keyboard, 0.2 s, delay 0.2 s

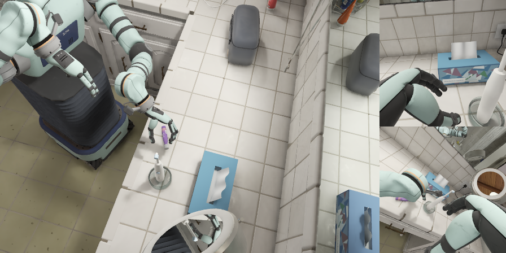R -268 662 472, 0 100 0, 82 0 -57, 81, tips 13 -10 103, 18 89 104, 3 90 105. L -52 856 393, -1 77 -64, -100 -5 -5, 43, tips 13 -11 105, 18 -67 105, 3 -68 105. Camera 970, 4 89 46, 100 -4 0

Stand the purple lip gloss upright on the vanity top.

L> f2 w13 i9 q1
